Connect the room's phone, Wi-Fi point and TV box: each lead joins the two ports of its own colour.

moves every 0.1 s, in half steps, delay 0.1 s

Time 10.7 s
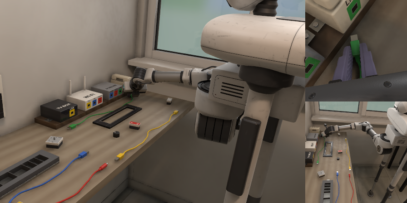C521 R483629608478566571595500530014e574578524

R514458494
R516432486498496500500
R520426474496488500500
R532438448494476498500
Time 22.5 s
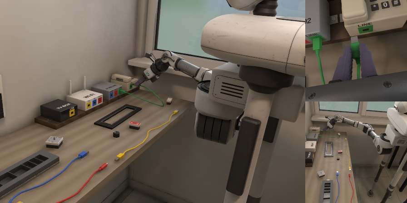C521 R490614614435569530542501591014e579586523

R498526508
R498510502
hold
hold
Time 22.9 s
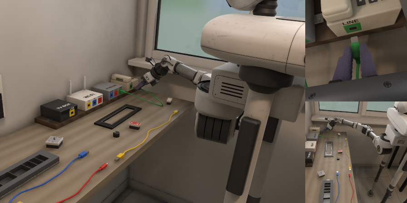C521 R491620617436570532545500590014e577588524

hold
hold
hold
R492500504
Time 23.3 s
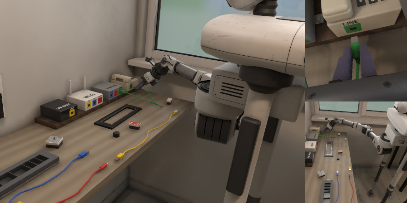C521 R491620617436570532544500590014e577588524

R484500508500500502500
R482500510
R488500508
R488498506
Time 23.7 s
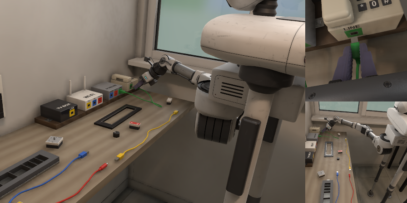C521 R488619619435569532544500590014e574588524

R488500506
R484500508
R480502508502500502500
R478502510
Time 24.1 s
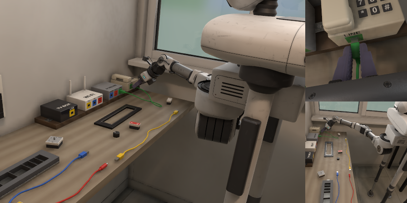C521 R486619620435569532545500590014e571588525

R478502510
R474502512502500504500
R478502510
R478502510
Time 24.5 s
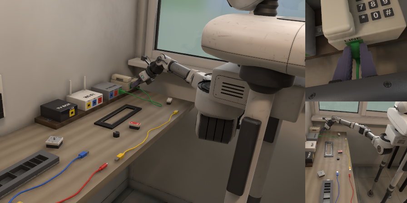C521 R485619621435569532544500590014e568588526

hold
hold
R486502506
R494502502502502502500
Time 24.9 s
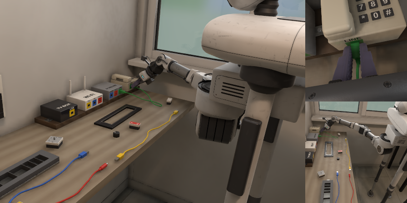C521 R484619621435569532544501590014e568588526

R498502498502500500500
R500502498
R500502496500500500500
hold
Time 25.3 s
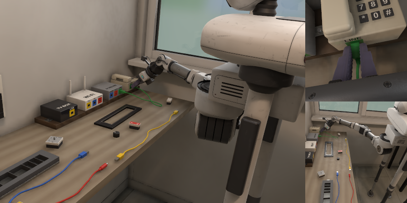C521 R484619621435569533545500589014e569588526

hold
R500500498498498498514
hold
hold
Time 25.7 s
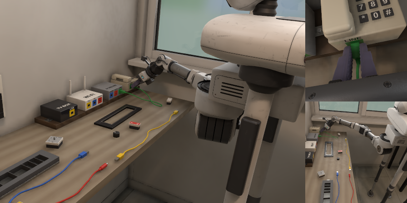C521 R484619621435569533545500589014e569588525

R502500498500500500500
hold
hold
R500502500
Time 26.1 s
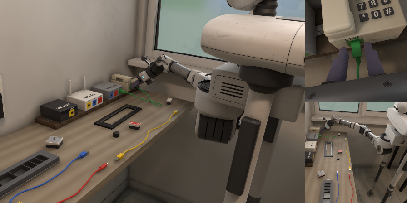C521 R485619621435569532545500589028e570588525

hold
hold
hold
R508482496
R518462492
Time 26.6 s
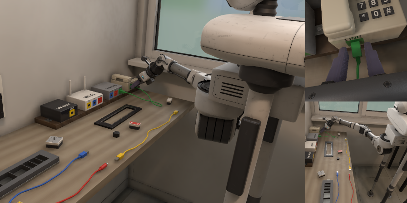C521 R485619621435569532545500589028e570588525

R528440488
R532432484
R534426484
R534428484
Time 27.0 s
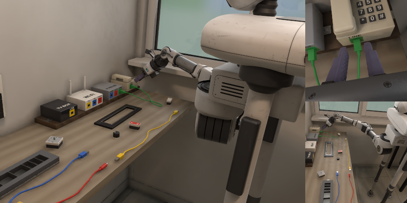C521 R490608618435569533545500589028e575583524

R530440486
R522458490
R512478496
R502492498
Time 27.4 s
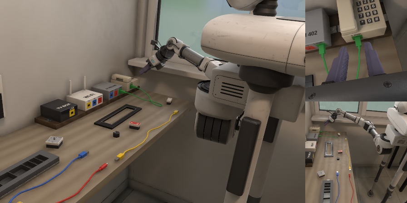C521 R496597615435569532545500589028e581577522

hold
hold
B497503500
R500500500 B490510500
B481520500
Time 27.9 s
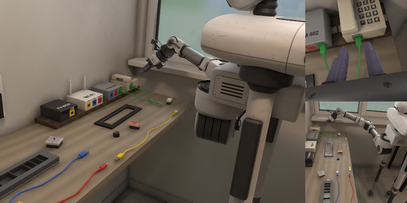C521 R496596615435569532545500590028e581576522

B472529500
B467533500
B468533500
B473528500
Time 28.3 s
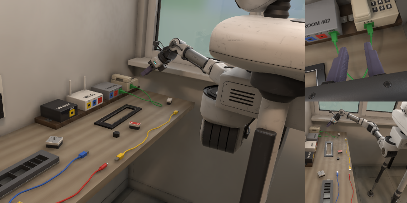C521 R499596601435569532544500590028e584576508

B482519500
hold
hold
hold
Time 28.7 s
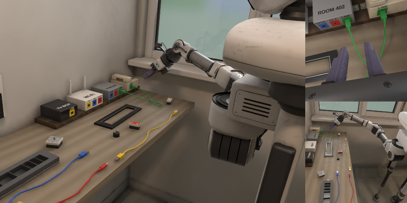C521 R501596589435569533545500590028e586576496

hold
hold
hold
R500502496
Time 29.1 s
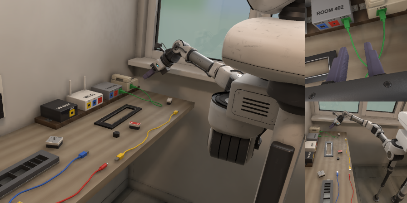C521 R501596590435569532545500590028e586576497

R498502478500494500500
R496506454500488500500
R492510424500480500500
R490512402498474498500
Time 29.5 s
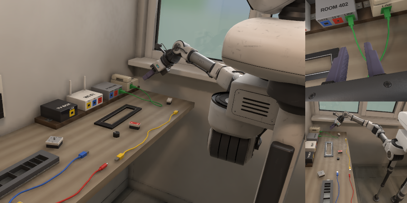C521 R501597585434569530541500591028e589577496

R491514388498470498500
R491514382498468498500
R491516378498468498500
R491514378498468498500
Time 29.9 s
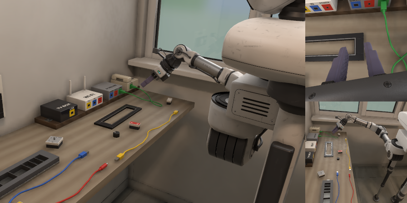C521 R499600564431570517523500597028e600580492

R491514378500468498500
R491514378500466498500
R491516378498466498500
R491516380498468498514
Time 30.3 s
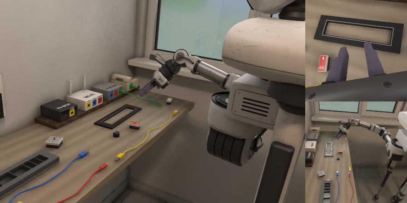C521 R497603539430572502501499600028e608584487

R491516378498468498500
R491516380500468498500
R493516380500466498500
R493516380500466498500
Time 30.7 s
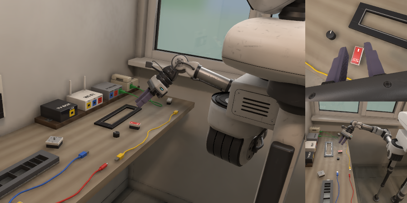C521 R495607515433573487480499598030e612588485

R493514380498468500500
R493514380498468498500
R495514380500468498500
R493516380500468498500
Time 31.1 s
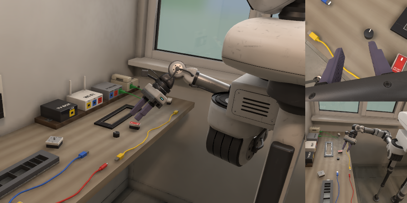C521 R494610491438573472459500591042e613591484

R493520388500470500500
R490524402500474500500e486504510
R490528430500484500500e486504508
R490528458500492498500
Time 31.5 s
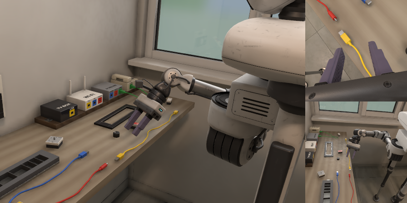C521 R492614468446574460441500581042e611593485

R494520482
R498508496500498500500
hold
hold
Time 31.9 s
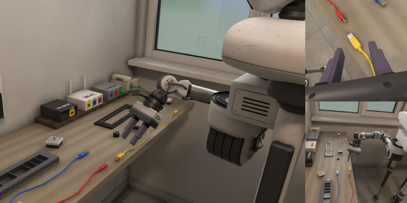C521 R491618462448575459438500578042e609594486

R500500500
R494508494500502500500
R484522482500504500500
R476534474500504500500
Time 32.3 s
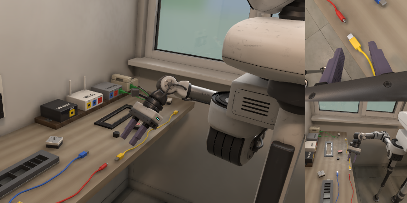C521 R490619462447574459438500579042e609594486

R474544474500504500500
R478546480500504500500
R486540488
R494528494
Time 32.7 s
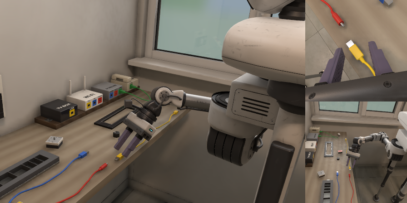C521 R486628457446574460440500580042e606596488

R498514498
hold
R500502500
R500502500500500500460
R500502500500500500460
R500502500500500500460
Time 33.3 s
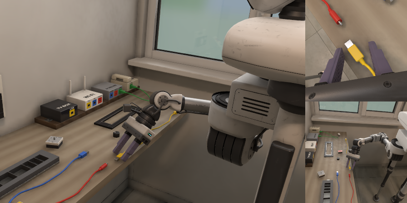C521 R485630457446574460440500580042e606598488

R500502498500500498463
hold
hold
R500502498498500500500
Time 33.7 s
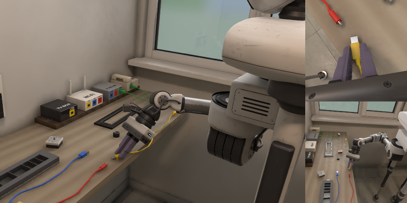C521 R485630457446575461441500580014e605598488

hold
hold
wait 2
R502480502
R506458510500496498500
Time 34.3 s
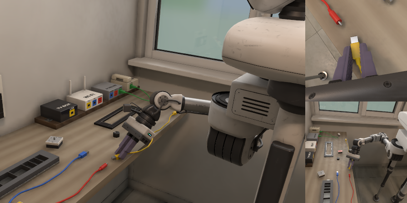C521 R485630457446574460441500581014e606598488

R518442536502490498500
R532442560504484496500
R544446580504480494500
R544450590506478492500
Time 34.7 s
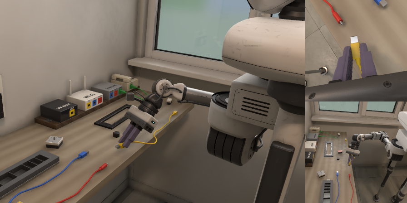C521 R489620463450576458436500577014e606594488

R530456600506482492500
R508462604506490494500
R476472604504504496500
R450480600502516498500
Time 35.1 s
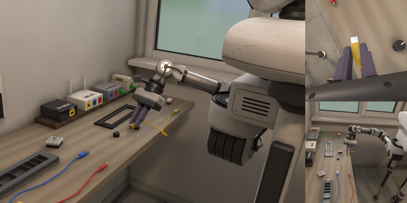C521 R495611482458579456427500569014e604588490

R426488592502526498500
R412494582502532500500
R404500574500536502500
R400504570500540504500
